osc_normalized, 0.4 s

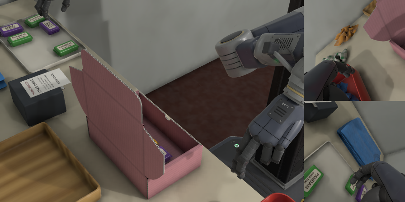R 469 -549 116, 2 -31 -95, 100 3 1, 47, tips 15 16 124, 24 77 125, 6 78 125, -10 40 66, -22 39 60. L 460 279 183, 0 0 -100, -100 0 0, 96, tips 15 12 123, 23 -106 124, 6 -106 125, -10 -40 66, -22 -39 60. Base. Camera 979 612 846, -45 -59 -67, -79 61 0

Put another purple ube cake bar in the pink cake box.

[-0.034, -0.324, -0.092, -0.043, 0.000, -0.004, 0.03, 0.000, 0.000, 0.000, 0.000, 0.000, 0.000, 0.000, 0.000, 0.000, 0.000, 0.000, 0.000, 0.000, 0.000, 0.000, 0.000, 0.000, 0.000, 0.000, 0.000, 0.000, -1.00, 0.000, 0.000, 0.000, 0.000, 0.000, 0.000, 0.000, 0.000, 0.000, 0.000, 0.000, 0.000, 0.000, 0.000, 0.000, 0.000, 0.000, 0.000]
